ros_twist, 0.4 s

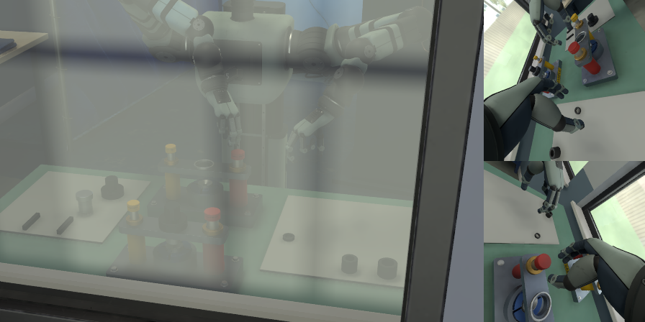R 456 63 202, 2 0 -100, 79 61 2, 35, tips 13 15 104, 20 62 106, 5 63 106, -8 35 49. L 451 248 172, 0 0 -100, -59 81 0, 56, tips 12 -5 105, 20 -73 105, 5 -73 105, -9 -34 55. Base. Camera 1944 450 844, -88 -21 -42, -23 97 -1

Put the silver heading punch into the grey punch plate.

right_twist: {linear: {x: 0.046, y: -0.224, z: 0.005}, angular: {x: -0.01, y: 0.02, z: -0.38}}
right_gripper: {position: 0.064}
right_thumb: {thumb_x: -0.001, thumb_y: -0.031, thumb_z: 0.000}
right_index: {index_x: 0.000, index_y: 0.030, index_z: -0.002}
right_middle: {middle_x: 0.000, middle_y: 0.030, middle_z: -0.002}
right_ring: {ring_x: 0.000, ring_y: -0.003, ring_z: 0.011}
left_twist: {linear: {x: 0.000, y: -0.002, z: 0.000}, angular: {x: 0.00, y: 0.00, z: 0.00}}
left_gripper: {position: 0.056}
left_thumb: {thumb_x: 0.000, thumb_y: 0.000, thumb_z: 0.000}
left_index: {index_x: 0.000, index_y: 0.000, index_z: 0.000}
left_middle: {middle_x: 0.000, middle_y: 0.000, middle_z: 0.000}
left_ring: {ring_x: 0.000, ring_y: 0.000, ring_z: 0.000}
cmd_vel: {linear: {x: 0.000, y: 0.000}, angular: {z: 0.000}}
